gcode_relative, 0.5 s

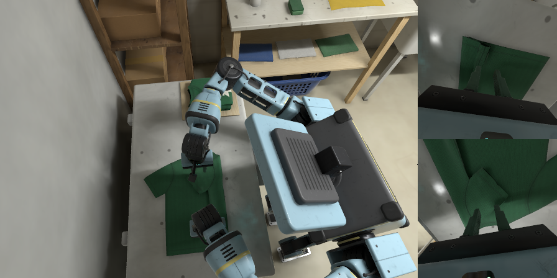R 497 -192 910, -1 0 -100, 99 -12 -1, 31. L 511 49 909, 0 0 -100, 99 -13 0, 28. Base. Camera 524 234 1940, -8 -47 -88, -98 21 -3

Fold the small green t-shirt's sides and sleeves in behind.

T1 G91 G1 X76.5 Y-6.1 Z3.7
T2 G91 G1 X55.7 Y9.3 Z3.3
